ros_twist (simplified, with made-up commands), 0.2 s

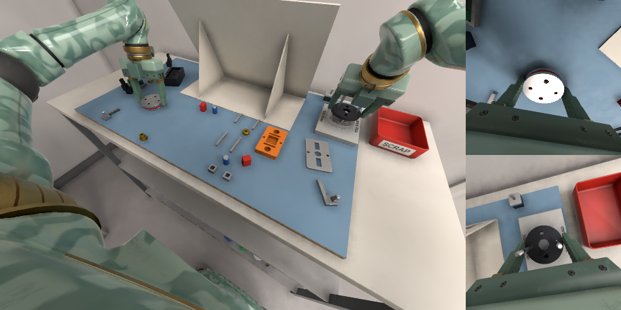R 696 -53 70, 44 0 -90, 1 -100 0, 73. L 489 509 28, -23 -9 -97, 34 -94 1, 74. Base. Head 30 52. Camera 221 38 328, 53 31 -79, 50 -86 0

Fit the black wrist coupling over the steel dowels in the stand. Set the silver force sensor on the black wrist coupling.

right_twist: {linear: {x: -0.002, y: 0.002, z: -0.036}, angular: {x: 0.00, y: 0.00, z: 0.00}}
right_gripper: {position: 0.063}
left_twist: {linear: {x: 0.000, y: 0.000, z: 0.000}, angular: {x: 0.00, y: 0.00, z: 0.00}}
left_gripper: {position: 0.063}
cmd_vel: {linear: {x: 0.000, y: 0.000}, angular: {z: 0.00}}
head: {pan: 0.00, tilt: 0.00}
